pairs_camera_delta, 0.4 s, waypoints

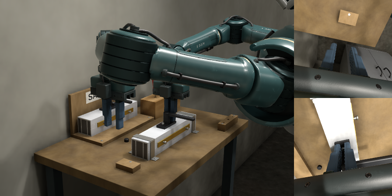R 77 62 1232, 0 96 29, 83 16 -54, 8. L -87 64 979, 1 96 29, 82 16 -55, 28. Base. Camera 497, 0 -96 -29

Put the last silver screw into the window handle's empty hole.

R: position x=+0 y=+0 z=+0 grip=+10 | L: position x=+0 y=+0 z=+0 | base forward=+0 left=+0 turn_left=+0.0
